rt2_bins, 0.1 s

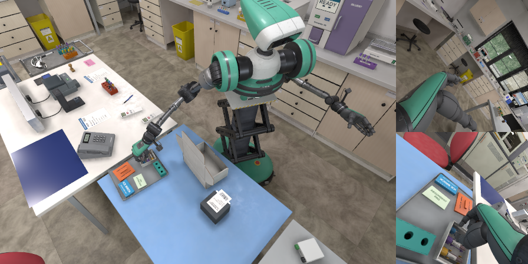R 161 -693 45, -9 -2 -100, 26 -97 0, 7, tips 15 31 124, 15 63 126, 7 43 72, -10 41 65, -22 40 57. L 406 420 223, 90 -44 -6, -43 -89 15, 96, tips 15 12 123, 21 -106 124, 4 -106 125, -13 -107 122, -28 -104 102. Base. Camera 922 -552 1070, -64 15 -75, 26 97 -2

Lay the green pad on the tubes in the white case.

0 128 128 129 128 128 128 236 128 128 128 128 128 128 128 128 128 128 128 128 128 128 129 128 128 128 128 128 128 0 128 128 128 128 128 128 128 128 128 128 128 128 128 128 128 128 128 128
